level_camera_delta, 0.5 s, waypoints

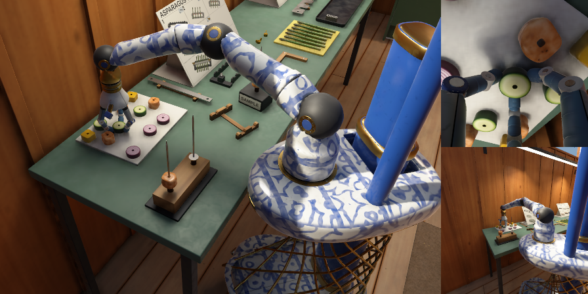R -304 849 1014, 0 100 1, -87 -1 49, 38, tips 0 -27 146, 24 14 146, -23 13 146. Base. Camera 1676, 2 68 74, 100 -3 0

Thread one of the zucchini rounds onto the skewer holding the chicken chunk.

R510430480499500500485t500509497i488493495m512494495 B500500500
